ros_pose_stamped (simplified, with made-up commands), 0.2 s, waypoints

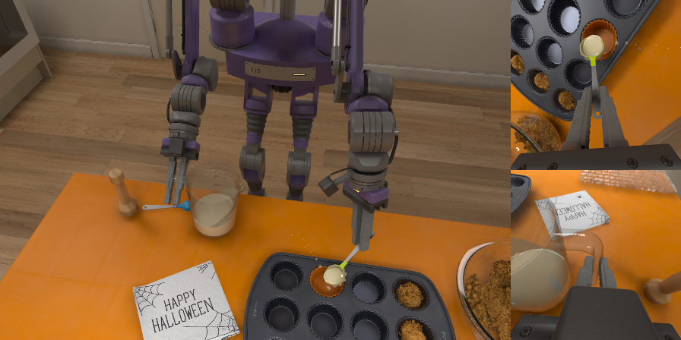R 659 -173 78, 82 0 -57, 2 -100 2, 9. L 719 242 101, 29 11 -95, -75 -59 -30, 12. Camera 1175 108 756, -68 -12 -72, -17 99 0
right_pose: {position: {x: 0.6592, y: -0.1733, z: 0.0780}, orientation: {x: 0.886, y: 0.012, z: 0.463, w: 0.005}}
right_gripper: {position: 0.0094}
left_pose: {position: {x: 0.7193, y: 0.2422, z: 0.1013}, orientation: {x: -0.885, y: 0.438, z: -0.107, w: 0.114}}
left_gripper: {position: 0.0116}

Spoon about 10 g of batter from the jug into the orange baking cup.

right_pose: {position: {x: 0.6589, y: -0.1778, z: 0.0700}, orientation: {x: 0.887, y: -0.004, z: 0.461, w: -0.026}}
right_gripper: {position: 0.0003}
left_pose: {position: {x: 0.7201, y: 0.2314, z: 0.1070}, orientation: {x: -0.874, y: 0.447, z: -0.058, w: 0.180}}
left_gripper: {position: 0.0082}
